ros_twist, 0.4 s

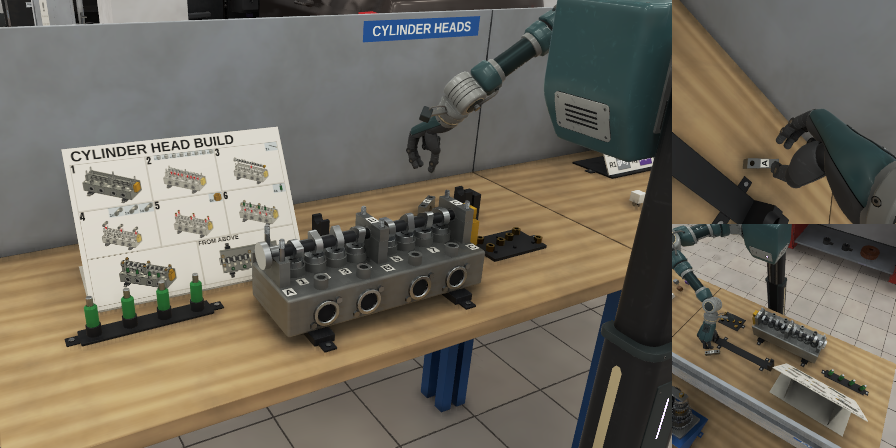R 576 -22 131, 2 -10 -99, 98 18 0, 27, tips 15 26 124, 24 68 125, 7 68 125, -10 40 66, -21 39 59. Base. Camera -610 880 640, 79 -44 -42, -48 -88 3

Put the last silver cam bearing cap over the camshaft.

twist: {linear: {x: 0.050, y: -0.082, z: -0.082}, angular: {x: -0.07, y: -0.05, z: 0.94}}
gripper: {position: 0.027}
thumb: {thumb_x: 0.000, thumb_y: 0.000, thumb_z: 0.000}
index: {index_x: 0.000, index_y: 0.000, index_z: 0.000}
middle: {middle_x: 0.000, middle_y: 0.000, middle_z: 0.000}
ring: {ring_x: 0.000, ring_y: 0.000, ring_z: 0.000}
little: {little_x: 0.000, little_y: 0.000, little_z: 0.000}
cmd_vel: {linear: {x: 0.000, y: 0.000}, angular: {z: 0.000}}
